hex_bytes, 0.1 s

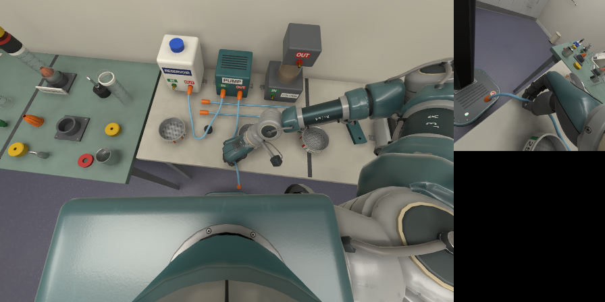R 26 619 161, -2 100 -6, -95 -4 -32, 1, tips 15 36 126, 24 53 126, 6 51 127, -10 41 58, -21 41 53. Base. Camera 641, 0 95 31, 100 0 0

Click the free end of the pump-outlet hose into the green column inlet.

7F17EF7617FC8117D6FFF80080080080080080080080080080180A7F2800800800800800800
